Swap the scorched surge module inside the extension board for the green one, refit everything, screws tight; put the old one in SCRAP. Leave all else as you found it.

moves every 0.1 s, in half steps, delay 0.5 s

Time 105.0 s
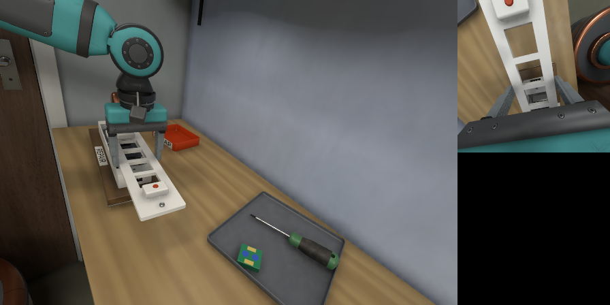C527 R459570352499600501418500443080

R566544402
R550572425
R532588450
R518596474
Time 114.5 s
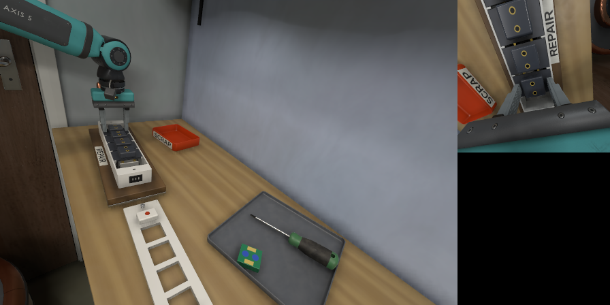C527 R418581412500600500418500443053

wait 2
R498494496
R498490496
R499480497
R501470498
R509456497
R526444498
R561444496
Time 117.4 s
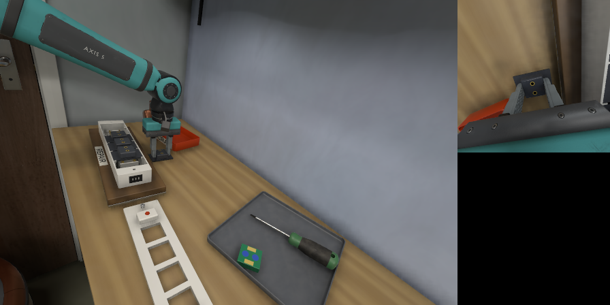C527 R456597410500600500418500443039

hold
hold
R499492497
R499482497
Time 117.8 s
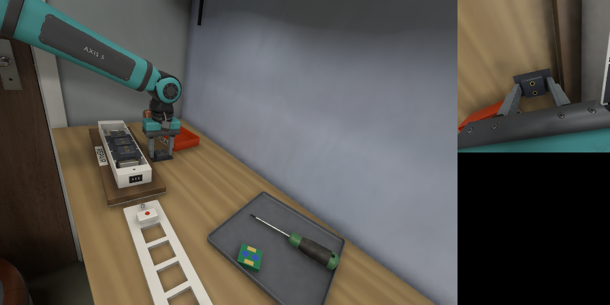C527 R456597410500600500418500443053

R499466497
R497450498
R495426497
R489404495
R469390488
R444390483
R410414472
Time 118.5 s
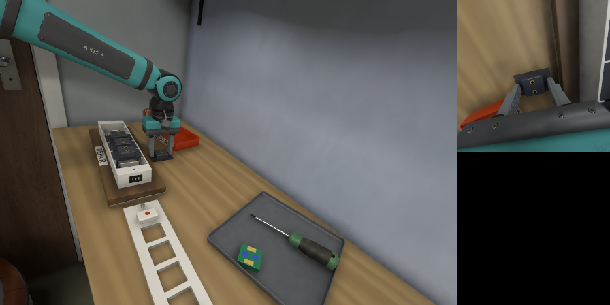C527 R456595410500600500418500443053

R387444466
R376476461
R380498463
R407514470
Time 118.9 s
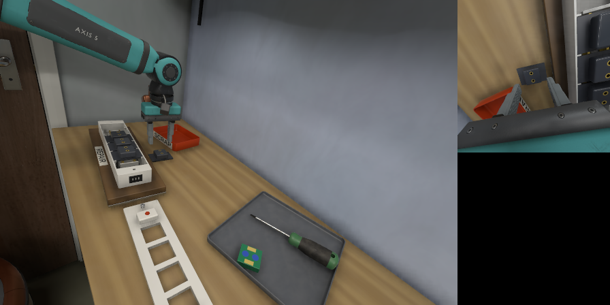C527 R454582409500600500418500443053

R434522479
R467518487
R485510494
hold
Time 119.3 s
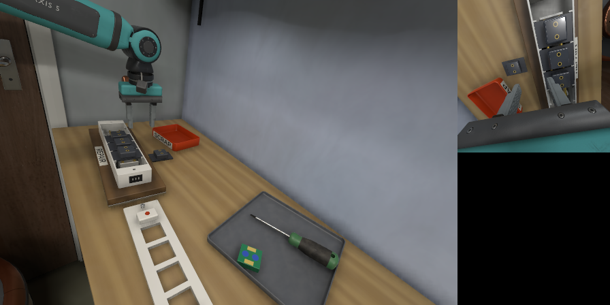C527 R438570405501600500418501443053

hold
hold
hold
hold
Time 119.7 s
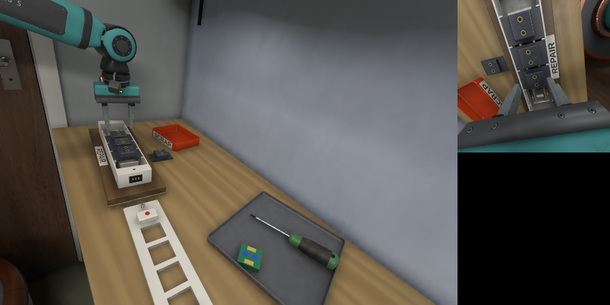C527 R426573401500600500418500443053

hold
R498510499
R498524499
R498532499
R498532499
R499524497
R499516497
R499508497
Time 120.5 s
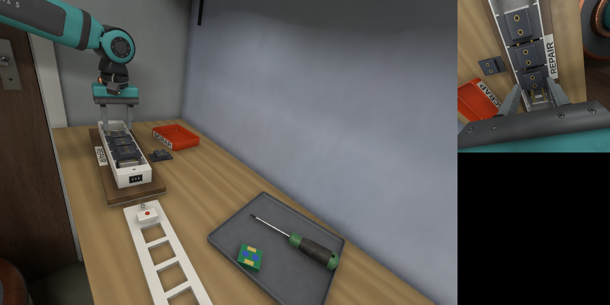C527 R425574401500600500418500443053

hold
R498500499
hold
hold
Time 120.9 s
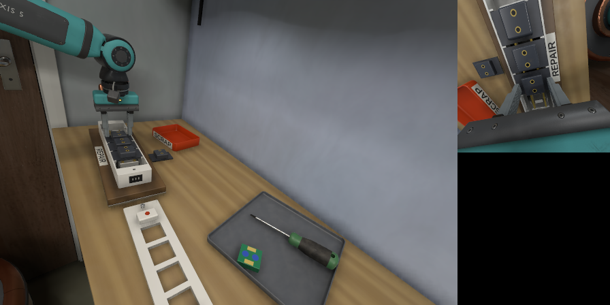C527 R425580401500600500418500443053

R498498499500500500481
hold
hold
hold
hold
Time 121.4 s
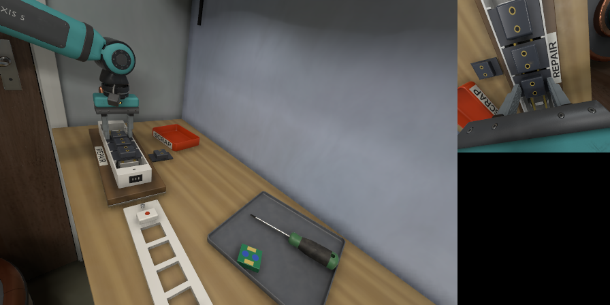C527 R425581401500600500418500443053

R499498497500500500494
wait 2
R499494497
R498490499
R498480499
R499470497
R509454497
R527442497
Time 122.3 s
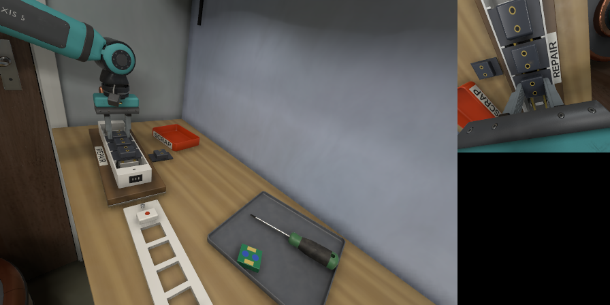C527 R425581401500600500418500443039

R563444493
R599456491
R627474488
R639492489
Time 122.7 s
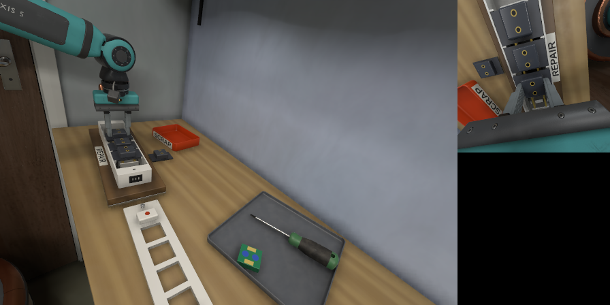C527 R425578401500600500418500443039

R634516488
R623542488
R594570490
R566590492
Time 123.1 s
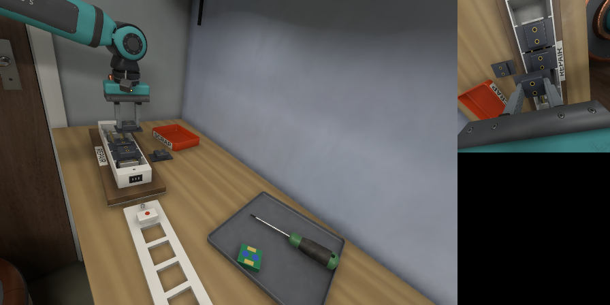C527 R436570400500600500418500443039

R534598497
R514596497
R503582499
R501562498
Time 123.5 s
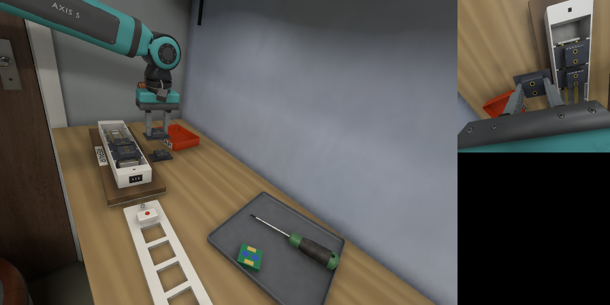C527 R458573399499600500418499443039

R498540499
R498524499
hold
hold
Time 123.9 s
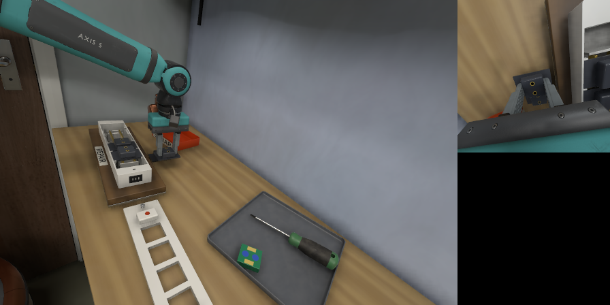C527 R464589398500600500418500443039

hold
R499498497
hold
hold
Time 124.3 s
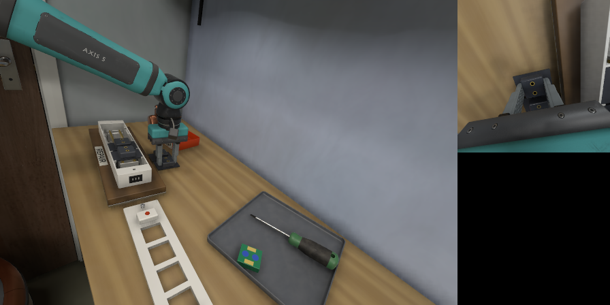C527 R464596398500600500418500443039

R498498499500500500514
hold
hold
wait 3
R499490497
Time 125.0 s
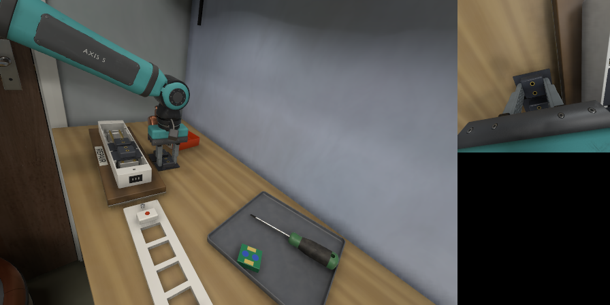C527 R464597398500600500418500443041

R499482497
R499466497
R498450499
R497426498
R488404496
R468390490
R441390483
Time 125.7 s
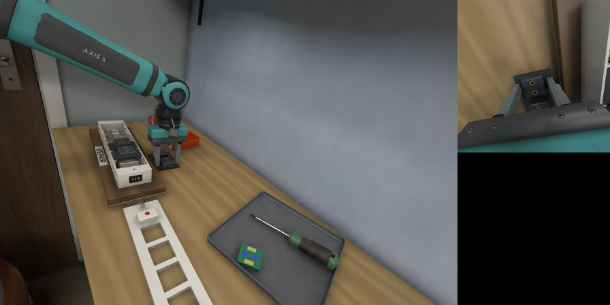C527 R464596398500600500418500443053

R408414475
R383444468
R373478466
R377498466
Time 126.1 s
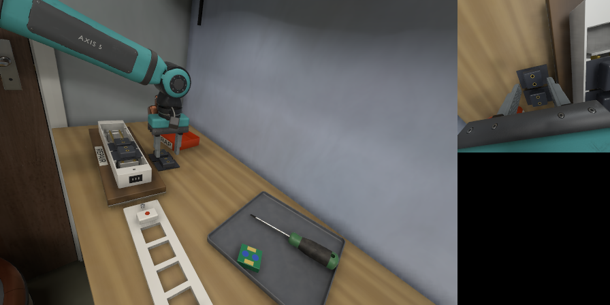C527 R464586398500600500418500443053

R404514473
R435520482
R466518489
hold
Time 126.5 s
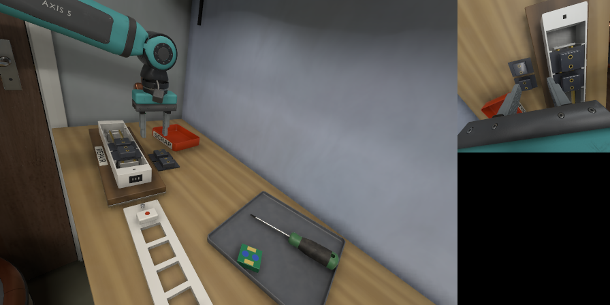C527 R452571395500600500418500443053

hold
hold
hold
hold
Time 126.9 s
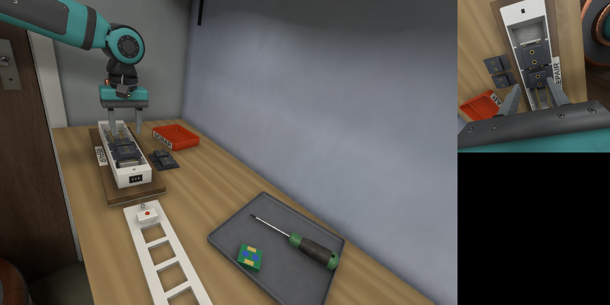C527 R435572390501600500418501443053

R498498499
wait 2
R498510499
R498524499
R498532499
R498532499
R498524499
R498518499
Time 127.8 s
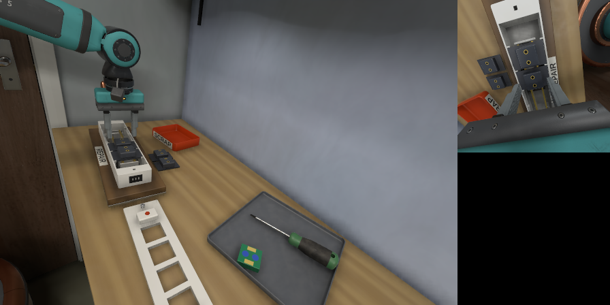C527 R433574390500600500418500443053

R498510499
hold
hold
hold
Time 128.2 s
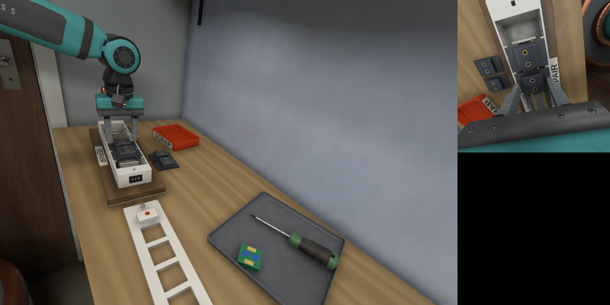C527 R433578390500600500418500443053

R498498499500500500481
hold
hold
hold
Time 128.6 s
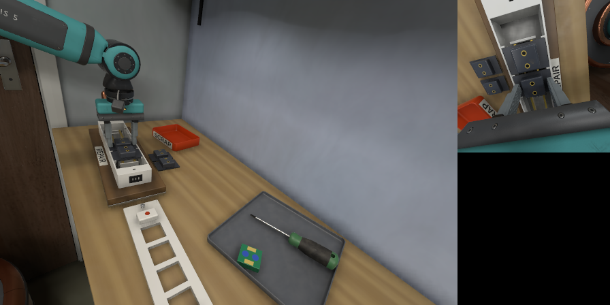C527 R433581390500600500418500443053

hold
R499498497500500500494
hold
hold
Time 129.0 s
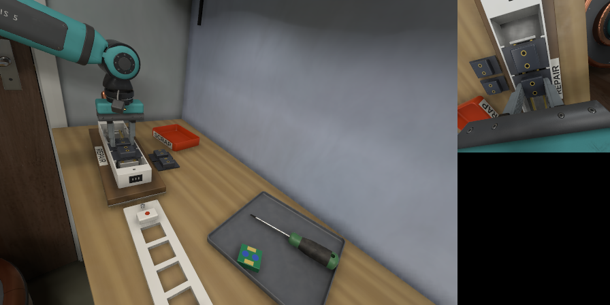C527 R433581390500600500418500443039

R498494499
R498490499
R498480499
R501470498
R511454498
R528444495
R563444493
R600456489
R628474487
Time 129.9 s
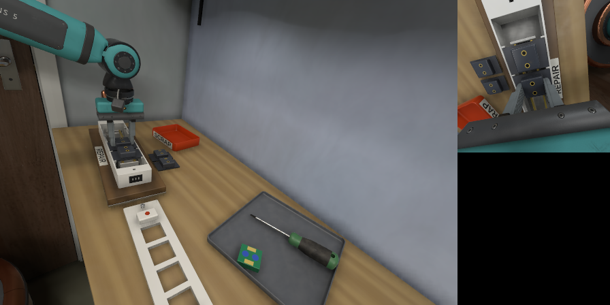C527 R433580390500600500418500443039

R641492486
R637516485
R624540486
R596570488
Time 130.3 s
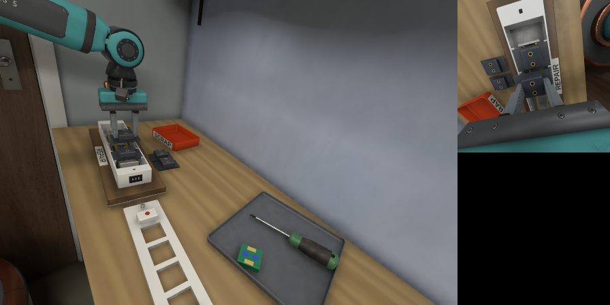C527 R436572390500600500418500443039

R566590492
R535600495
R515596496
R504582498
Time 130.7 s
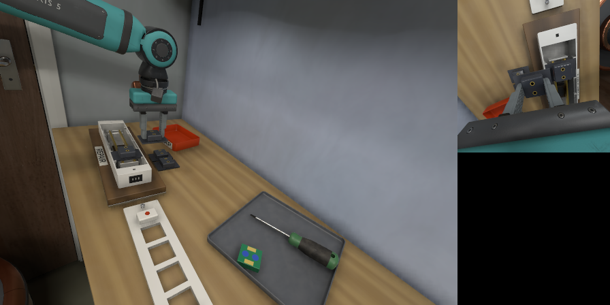C527 R458570388499600500418499443039

R498560499
R498540499
R498524499
hold
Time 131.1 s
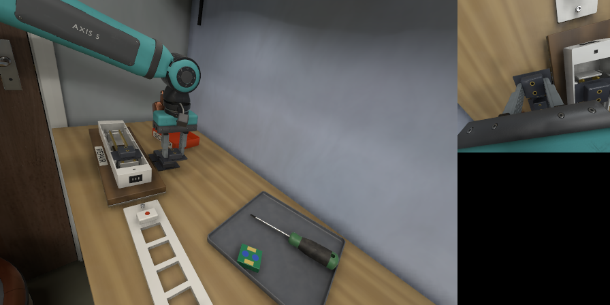C527 R472583387500600500418500443039

hold
hold
R498498499500500500514
hold
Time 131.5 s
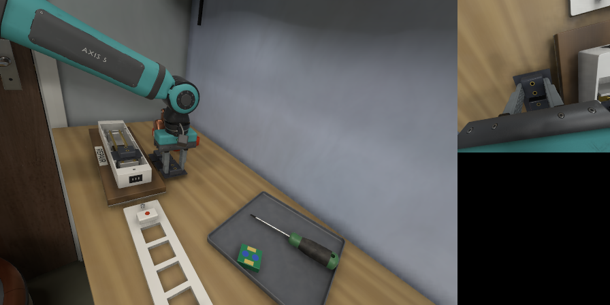C527 R472595386500600500418500443039

hold
hold
hold
hold
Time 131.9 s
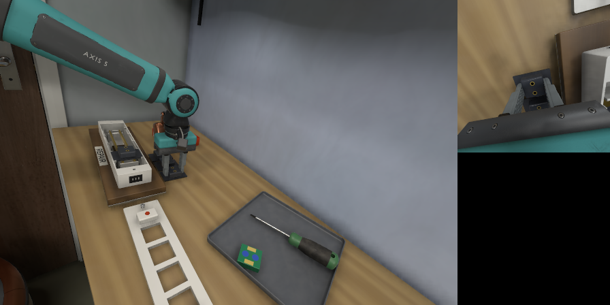C527 R472597386500600500418500443039

R498492499
R498484499
R498466499
R498450499
R497424498
R488404496
R467388492
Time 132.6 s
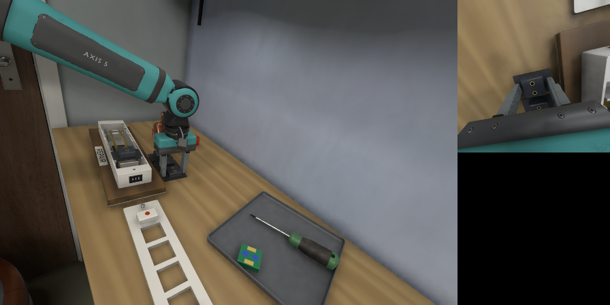C527 R472597386500600500418500443053

R440390485
R407414477
R381446471
R371478469
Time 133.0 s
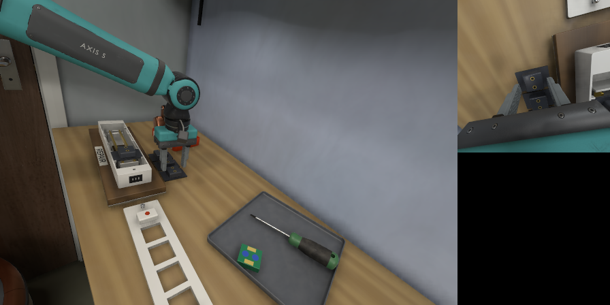C527 R472590386500600500418500443053

R374498471
R402514476
R434522483
R465518491
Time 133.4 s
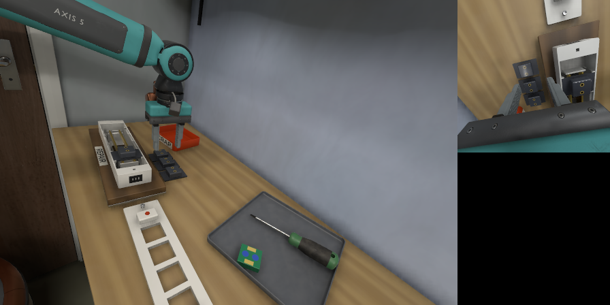C527 R465573385500600500418500443053

hold
hold
hold
hold
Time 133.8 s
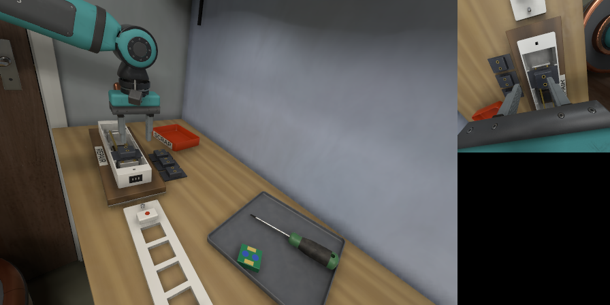C527 R445571380500600500418500443053

hold
hold
hold
R498512499
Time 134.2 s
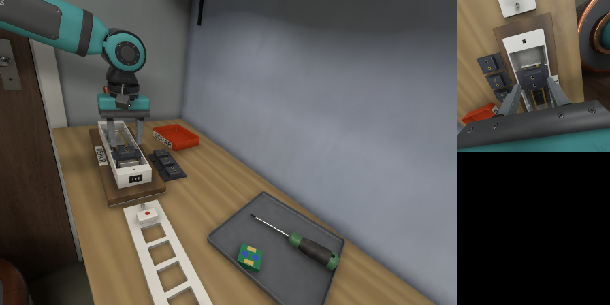C527 R440574379500600500418500443053

R498524499
R498532499
R498530499
R499524497
R499518497
hold
R498504499
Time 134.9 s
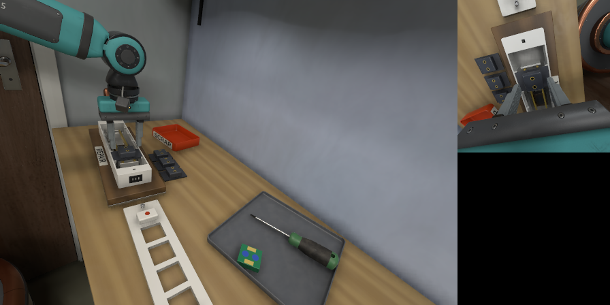C527 R440576379500600500418500443053

hold
hold
hold
R498498499500498500481
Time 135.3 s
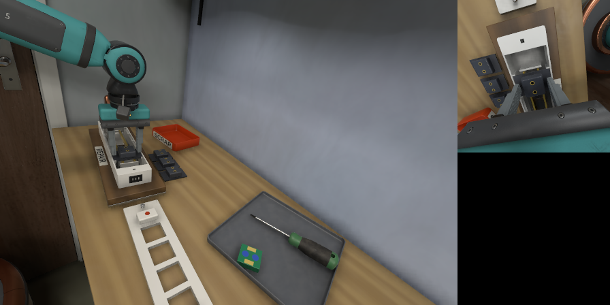C527 R440581379500600500418500443053

hold
hold
hold
hold
R498498499501500498494
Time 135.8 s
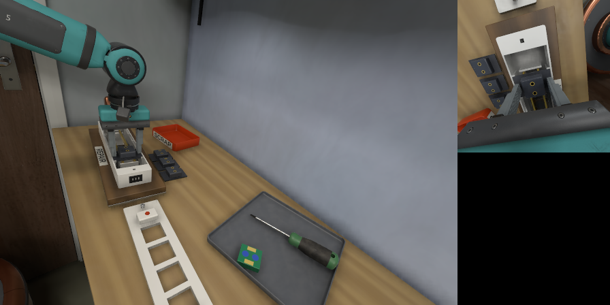C527 R440581379500600500418500443053

hold
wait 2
R498494499
R498490499
R498480499
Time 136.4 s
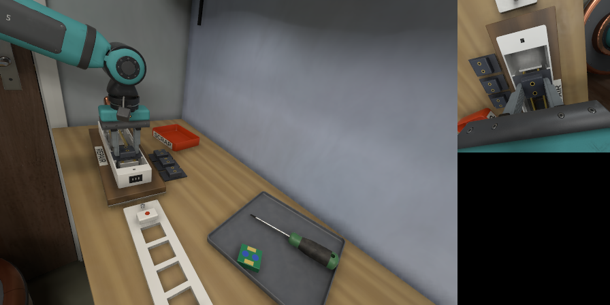C527 R440581379500600500418500442039

R501472498
R515464496
R536462494
R570468491
R600476487
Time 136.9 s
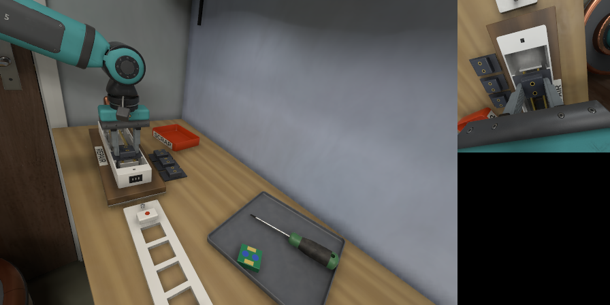C527 R440581379500600500418501442039

R621488485
R629496483
R626512484
R619528484
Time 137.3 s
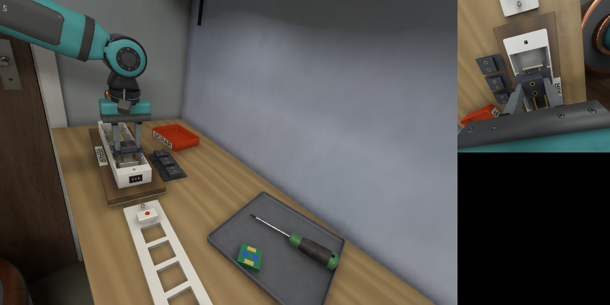C527 R442576379501600500418501442039

R598554486
R574572489
R543584494
R522584496
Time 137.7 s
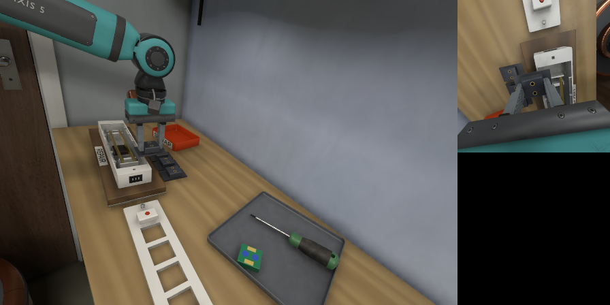C527 R460573377500600501418500442039

R508574499
R501556498
R498538499
R498524499
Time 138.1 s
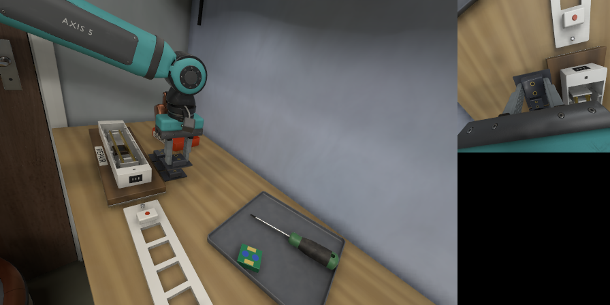C527 R478580375500600500418500442039

hold
hold
hold
hold
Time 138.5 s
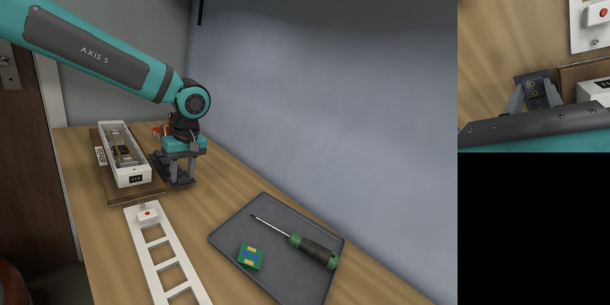C527 R481593375500600500418500442039

hold
hold
R497498500
hold
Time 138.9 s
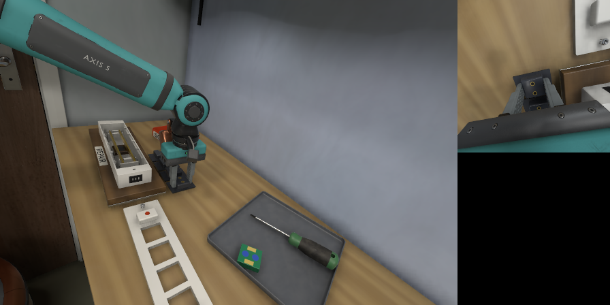C527 R481597374500600500418501442039

hold
R498498499500500500514
hold
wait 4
R498486499
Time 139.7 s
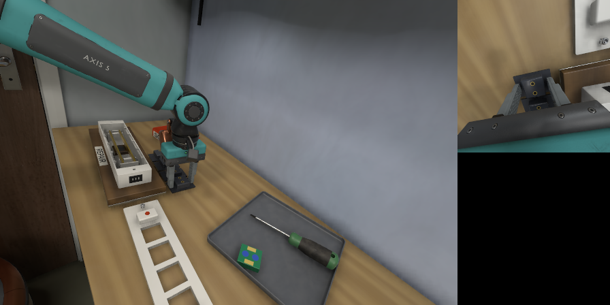C527 R480597375500600500418500442053

R498474499
R498458499
R500452500
R500460500
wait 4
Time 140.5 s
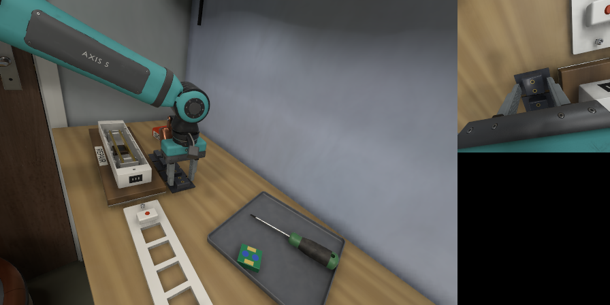C527 R480594375500600500418500442053

R497480500500500500460
R493462500500500500460
R474432506500500500460
R451418514500500500478
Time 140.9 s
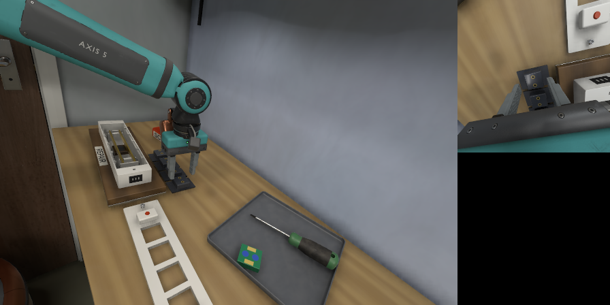C527 R481589375500600500418500442053

R417424524
R388446534
R367470539
R361486541
R358494542
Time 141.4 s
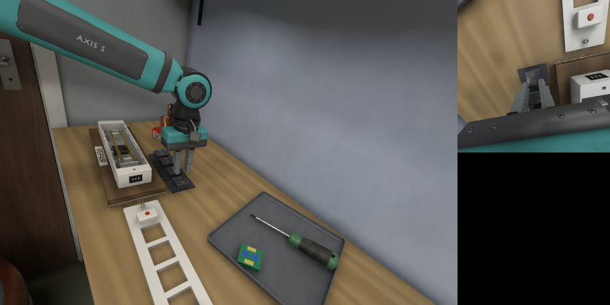C527 R480585375500600500418500442013

R360500543
R364502541
R373508538
R402516529
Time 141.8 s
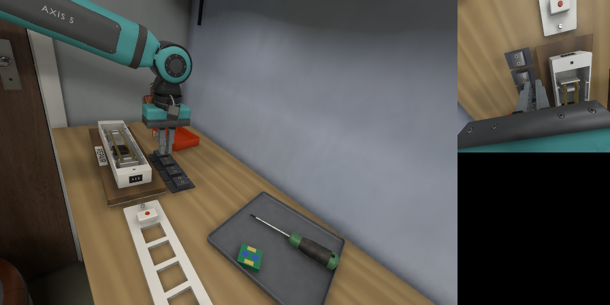C527 R464575380501600500418500442009

R432522520
R464518509
R483510503
hold
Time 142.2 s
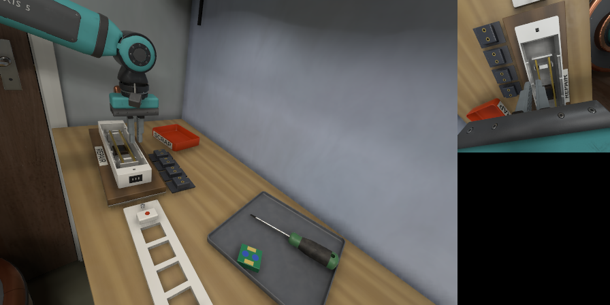C527 R444574386501600500418500442009

hold
hold
hold
hold
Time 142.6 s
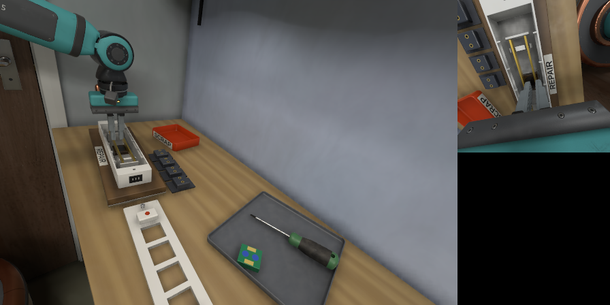C527 R428577391501600500418500442009

hold
R500510497
R500522497500502500500
R500530497
R498530499
R498526499
R498522499
R498516499
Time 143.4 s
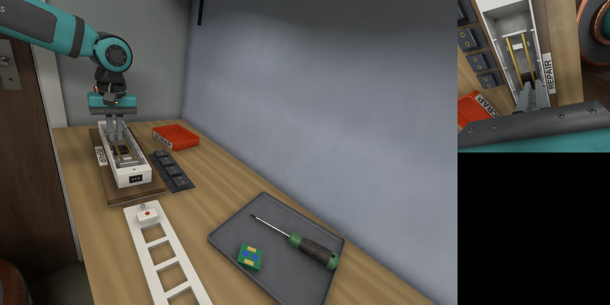C527 R428578391500600500418500442009

R499512497
hold
hold
R498500499
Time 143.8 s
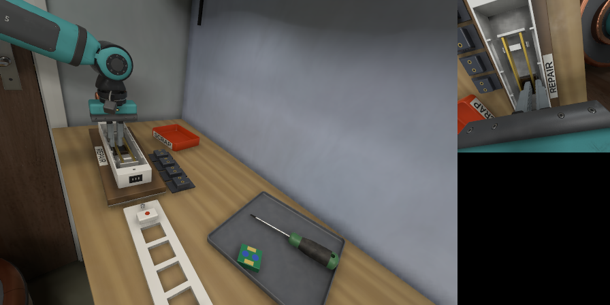C527 R428583391500600500418500443009

hold
hold
R498498499500500500491
hold
